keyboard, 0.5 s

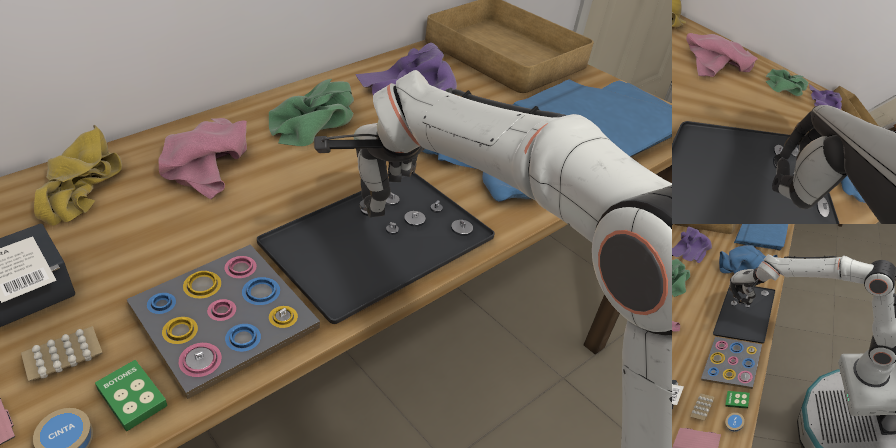R 69 683 848, 0 100 0, -9 0 100, 0, tips 24 53 154, 26 76 156, 9 63 92, -14 60 82, -31 59 74. Camera 1529, 1 65 76, 100 -2 0

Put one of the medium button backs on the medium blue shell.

> a74 s96 q9
